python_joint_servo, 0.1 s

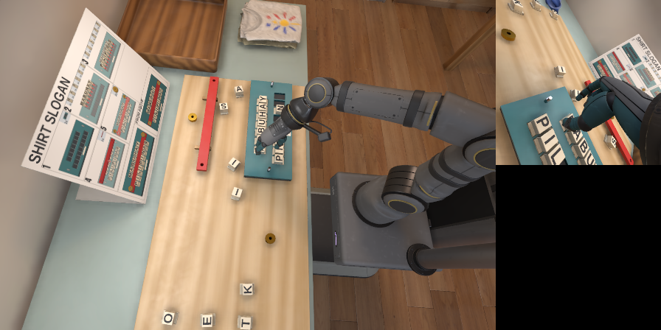R joints 24 -5 -4 119 39 49 -76, 422 -89 97, 0 0 -100, 90 43 0, 27, tips 12 12 104, 13 66 105, 5 37 62. Torso joints 358. Base. Camera 500 223 739, -4 -38 -93, -100 -7 7
arm.servo_j([0.412, -0.086, -0.076, 2.082, 0.686, 0.852, -1.320])
arm.gripper.move(0.027)
arm.move_thumb(0.012, 0.012, 0.104)
arm.move_index(0.013, 0.066, 0.105)
arm.move_middle(0.005, 0.037, 0.062)
torso.move(0.358)
base.move(0.000, 0.000, 0.000)

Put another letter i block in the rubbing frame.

arm.servo_j([0.330, 0.147, -0.015, 1.862, 0.736, 1.035, -1.601])
arm.move_thumb(0.013, 0.012, 0.104)
arm.move_index(0.013, 0.067, 0.105)
arm.move_middle(0.005, 0.037, 0.061)
